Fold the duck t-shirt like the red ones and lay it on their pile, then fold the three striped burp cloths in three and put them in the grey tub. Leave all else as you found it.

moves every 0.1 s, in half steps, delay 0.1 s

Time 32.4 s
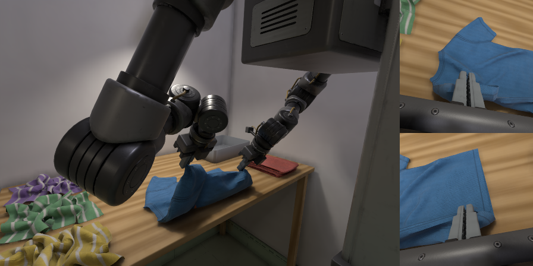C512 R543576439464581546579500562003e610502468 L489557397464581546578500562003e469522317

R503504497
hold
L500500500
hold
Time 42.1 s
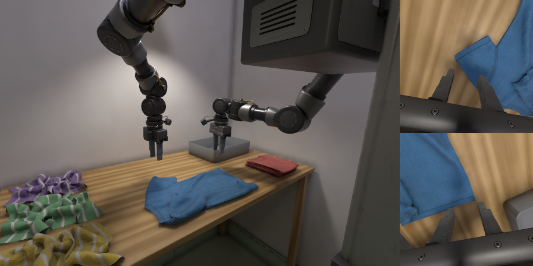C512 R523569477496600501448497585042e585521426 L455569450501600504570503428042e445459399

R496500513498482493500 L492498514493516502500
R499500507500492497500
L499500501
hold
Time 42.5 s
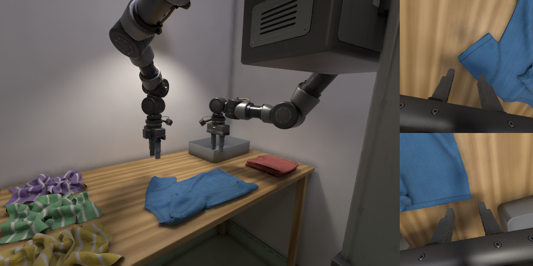C512 R523569480500600500438500579042e582518431 L453569452500600500562500422042e451459405

hold
R500502500 L500502500
R500514500e500512500 L501512501e500512500
R500530500e500530500 L501530501e500530500
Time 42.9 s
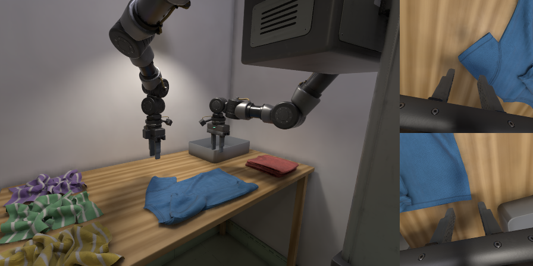C512 R523569480500600500438500579042e582518431 L453569452500600500562500422042e451459405

R500542500e500542500 L500544500e500544500
R499548501e500544500 L500550500e503548500
R500550500e501542501 L500550500e503548500
R500542500e500542500 L501542499e500542500
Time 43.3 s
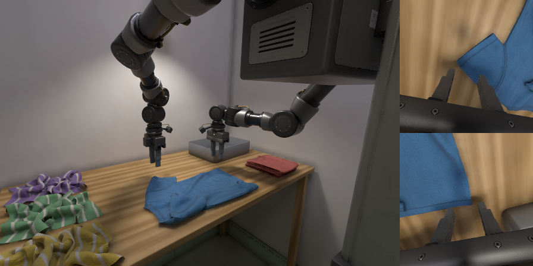C512 R523577480500600500438500579042e582526431 L453577452500600500562500422042e452467405

R500526500e497540497 L500526500e494530497
R501510499 L499510499
hold
hold
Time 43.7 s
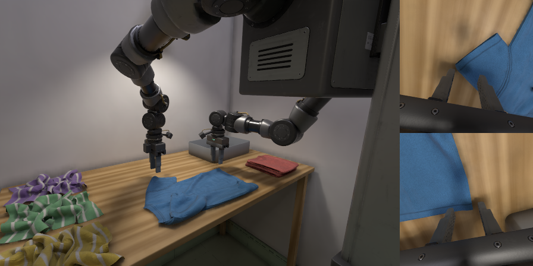C512 R523583480500600500438500579042e582534431 L453583452500600500562500422042e451474404

hold
hold
R500508503 L499506504
R503514503 L496514507
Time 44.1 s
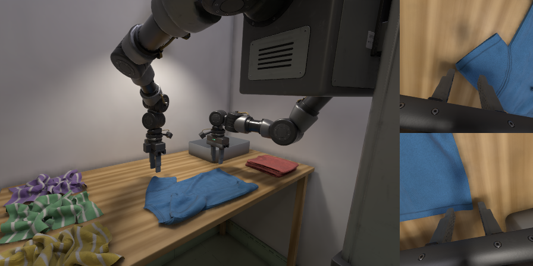C512 R523583480500600500438500579042e582533431 L453583452500600500562500422042e451474404

R504520504 L495522509
R504526504 L495526509
R504530504 L495528509e520536502
R503530503 L496530507e521542501
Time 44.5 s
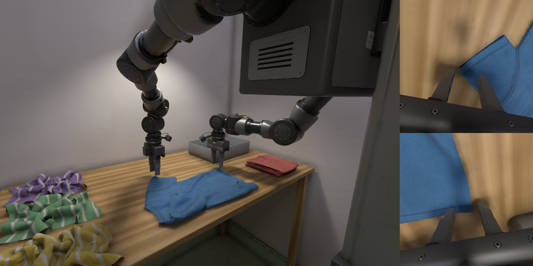C512 R524588481500600500438500579042e583533432 L452588454500600500562500422042e454478406

R501530501 L497532503
R501528501 L499530501
R501522501 L500524500
R501518499500500500495 L500516500500500500495
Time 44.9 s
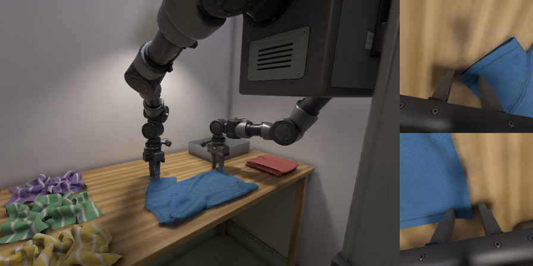C512 R524595481500600500438500579042e584534433 L452595455500600500562500422042e459486406

L501508499
R503506497500500500494 L501506499500502500489
L500506500
R501506499500500500495 L500506500501500501493
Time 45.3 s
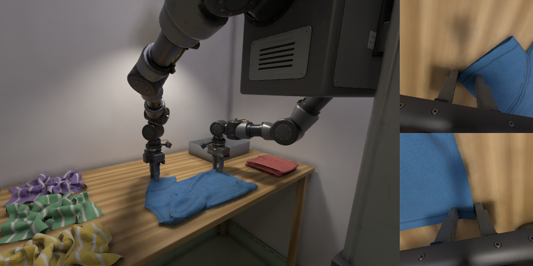C512 R524595481500600500438500579031e584533434 L452596454500600499562499421031e461488407

R503506497 L501506499
R503506497500500500492 L501506499500500500495
R503506497 L500506497500500500500
R501506499499500501496 L500506497500500500495
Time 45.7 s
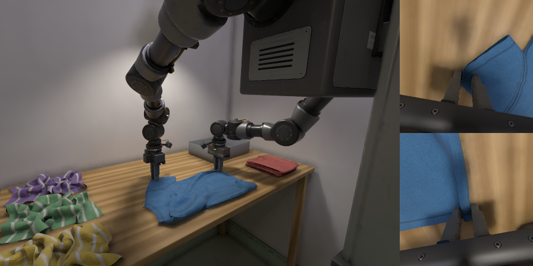C512 R525595480500600500438500579018e585534433 L452596454500600500562500421020e460487406

R503506497
R503506497500500500494 L501506499500500500495
R503506497
R503506497500500500497 L501506499500500500497
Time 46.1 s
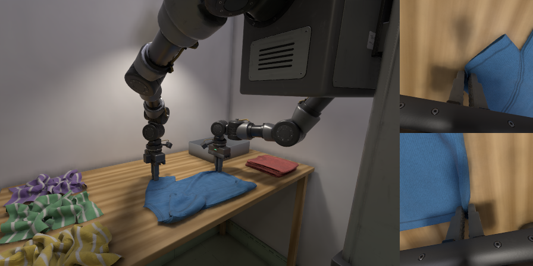C512 R525595480500600500438500579008e585534432 L453596454500600500562500421010e459487406

hold
R503506497 L501506496500500500495
R504506496
L501506496
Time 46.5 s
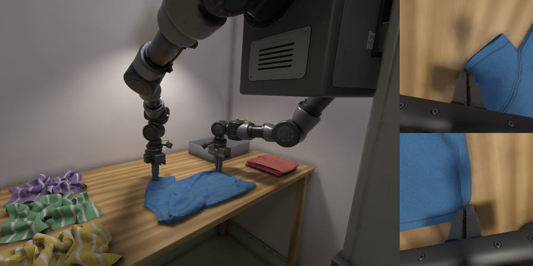C512 R525595479500600500438500579003e586535432 L453596453500600500562500421003e459487406

hold
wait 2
L501506499500500500500
Le501520490
Le502530486
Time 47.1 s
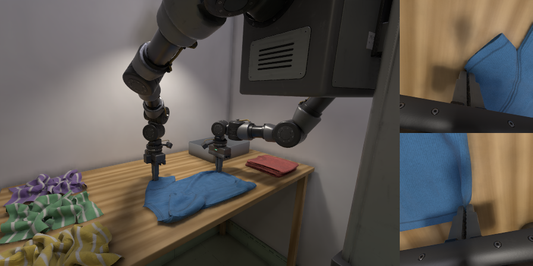C512 R525595479500600500438500579003e586535431 L453595453500600500562500421003e458487405

Le502530486
Le504528487
Le505528489
Le507528487
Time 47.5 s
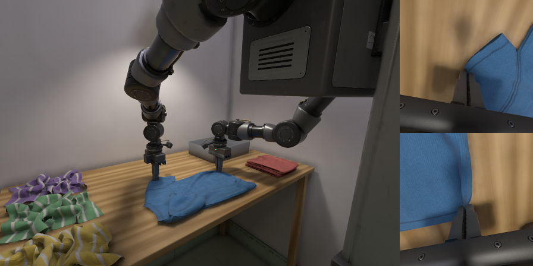C512 R525595479500600500438500579003e586535431 L453595453500600500562500421003e458492403

Le505526489
Le507524490
Le507524490
Le507524487
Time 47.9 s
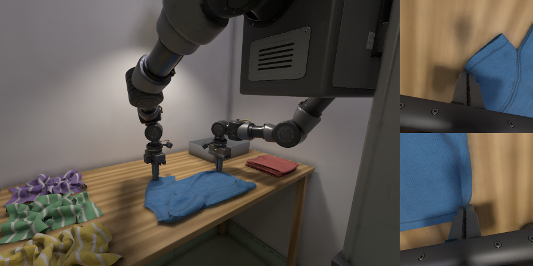C512 R525595479500600500438500579003e586535431 L453596453500600500562500421003e459497401

Le507524487
Le505524486
Le505524486
Le505524486
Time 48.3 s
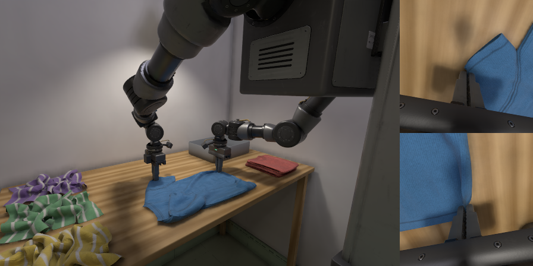C512 R525595479500600500438500579003e586535431 L453596453500600500562500421003e460502398

Le505526483
Le506528481
Le509530481
Le511532480
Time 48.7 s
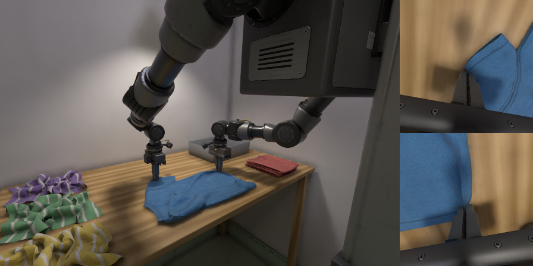C512 R525595479500600500438500579003e586535431 L453596453500600500562500421003e461506395

Le514534480
Le516534480
Le519534480
Le522536479
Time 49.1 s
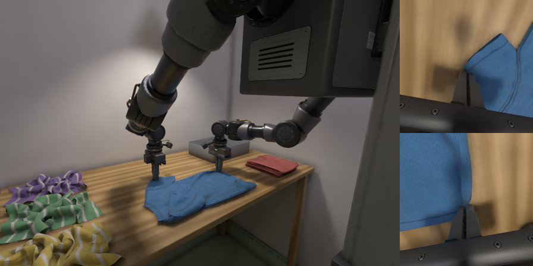C512 R525595479500600500438500579003e586535431 L453596453500600500562500421003e464513391

Le526536478
Le530536479
R503504497 L500500497e526530481
R503500497501500501500 L501490496501498501500
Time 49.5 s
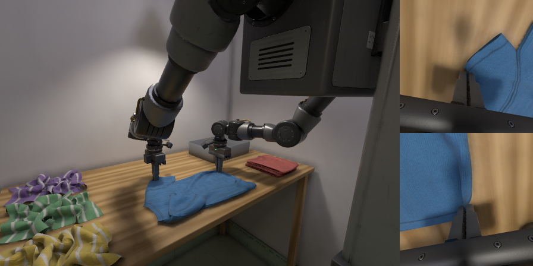C512 R525595479500600500438500579003e586535431 L453596453500600500562500421003e469519388

R501494499503500503500 L504476496504500504500
R503488497504498504500 L507460493506500505500
R503484497507500504500 L509454487506500505500
R504484496510500507500 L511454486509500508500
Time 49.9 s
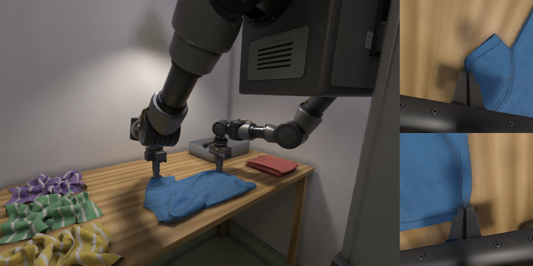C512 R526594479498600502438497579003e588536430 L454591452498600503562503421003e473525384

R504484496512500508500 L514458483510500510500e562538484
R505484494510500510500 L518462478512500508500e580540482
R507486493510500510500 L520466472510500510500e583538479
R505488491513500509500 L523468470512498511500e576534472
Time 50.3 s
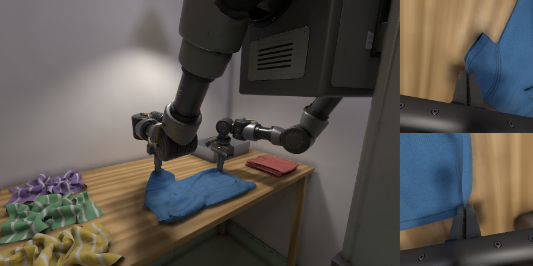C512 R527591478492599510439488578003e593539426 L457582448493599510561512422003e486532381

R505490491513500509500 L523474467512498511500e567532464
R508492491513500509500 L523478467512500511500e555530456
R508492491513500509500 L524480468512500511500e548530449
R507494490512500511500 L527482468514500511500e541528442
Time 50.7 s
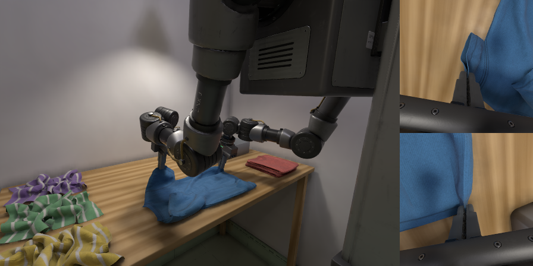C512 R528588476485597519440476576003e601542424 L462576441485597519560524424002e501539374

R508494491512500511500 L529484467514500511500e529526434
R510494490513500509500 L529488464513500509500e518522432
R507494490514500511500 L529492464513500509500e508520430
R508498488513500512500 L526496464513500509500e492518427
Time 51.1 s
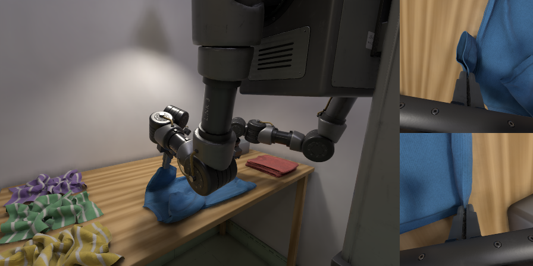C512 R530587474478593528442464573003e610544424 L468572434477593528558536427002e508545360

R508500488512500511500 L526500467513500509500e465514420
R508500488513500509500 L527504468513500509500e424506412
R508500488513500509500 L526510469513502509500e380492415
R508502488512500511500 L527516468512502508500e349472438
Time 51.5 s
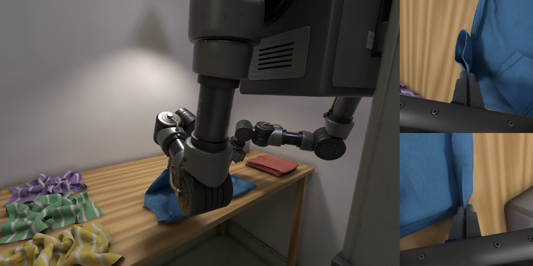C512 R532586471471588538446453569003e622543430 L474572427470588537555548431002e499547343

R507504487510498510500 L527520468512502508500e338450483
R508504488512498508500 L526524469512500508500e352438523
R511506488510500510500 L522526468510500507500e381436545
R511506491510500510500 L520526467509500505500e415444549
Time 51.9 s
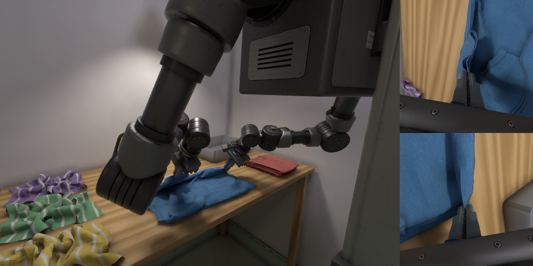C512 R533587469466583544449444565003e630538441 L480575420465582545550557435002e466538338

R511508488509500508500 L519524468507500507500e445456550
R509508487509500505500e497480533 L520526470507500507500e469468548
R509508487509500505500 L519528471507498507500e484478546
R507508490509500505500 L520530472509498508500e497486544
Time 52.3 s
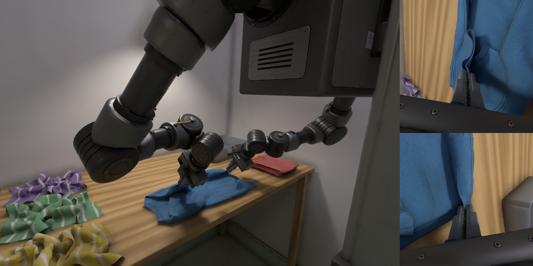C512 R536588466460576551453436560003e632534449 L486581412460576551547564440002e453528348

R508508491507500507500 L518528475507500507500e504494537
R507508493506500505500 L516522480506502505500e508498527
R504504496506500503500 L509514487503500503500e506500517
L503506494
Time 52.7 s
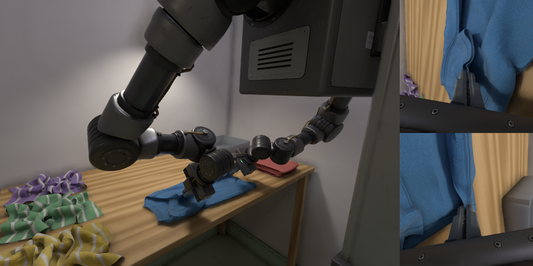C512 R537590464457572555456430556003e630532451 L490586407457572555544570444002e454526356

hold
hold
hold
R503500497 L504500498
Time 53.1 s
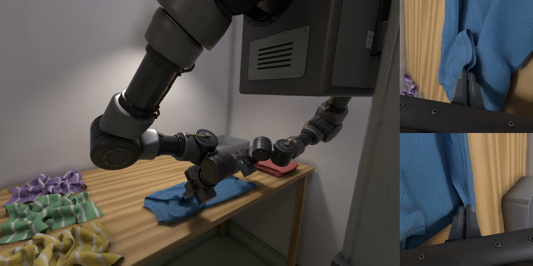C512 R537590464457571556456429555003e630532451 L490587406456571555544570444002e454526357

R504500496 L505500494501500501500e499498504
R505500491 L507500490e497498506
R507500490 L509502487e499500501
R508502488 L511502486
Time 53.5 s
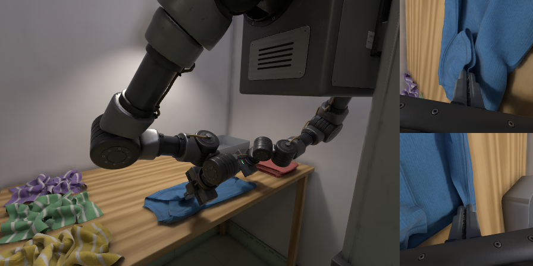C512 R538590463457571556456429555003e630532451 L491587405456571555544571445002e454526357

R510500490 L511502488
R508500491 L510502490
L507502493
R501500499
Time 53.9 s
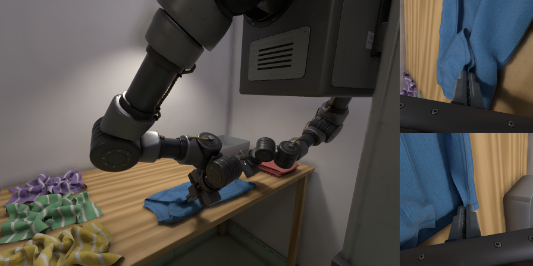C512 R540590461457571556456429555003e630533451 L493588402456571555544571444002e454527356

hold
hold
R500500500500500500508 L500498500500500500510
R501500499 L501498499500500500509
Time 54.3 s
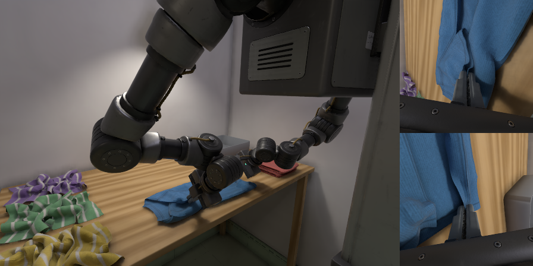C512 R540590461457571556456429555003e630533450 L493588402456571555544571444002e455527356

R503498497500500500519 L503498497500500500514
R504496496 L504496496
R504496496 L503496494
L501498496
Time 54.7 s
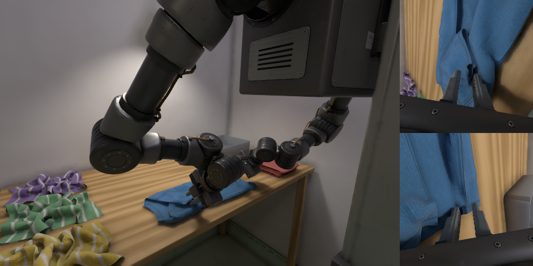C512 R541590460457571556456429556022e630533450 L494587401456571555544571444022e455528355

R500500497
hold
R501500499 L501500499
R508498491499500499500 L507498490499500499500
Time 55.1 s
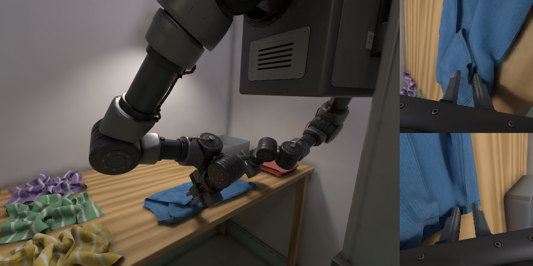C512 R541590460457571556456429555022e630533450 L494587401456571555544571444022e455528354

R515496481496500499500e503498503 L514496483497500497500
R516492480493500496500e504494507 L516492480494500495500
R514488485491500492503 L516486482490500493503
R511482494487500491500 L514480491487500491500
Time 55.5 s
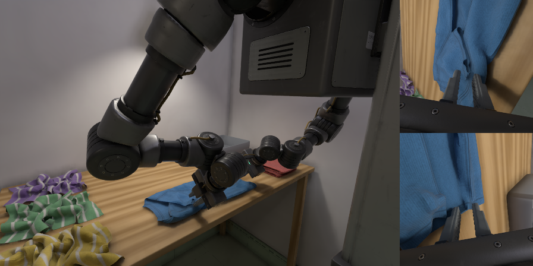C512 R544589456458574553454433558022e631532451 L497586397458574553546567442022e455529350

R508474500484500488505 L511474497484500488508
R507464504484500488500 L511466500485500486500
R506458505484500488503 L511462500487502488503
R507462510487500491500 L508464500490502490500
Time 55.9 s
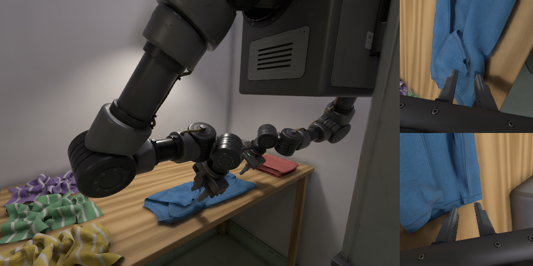C512 R545582457465583544449444565032e637533449 L499580397465583544552556435033e456531337

R506470511491500492500 L504470498491502492500
R502482510 L500482500
R499494507 L499494501
hold
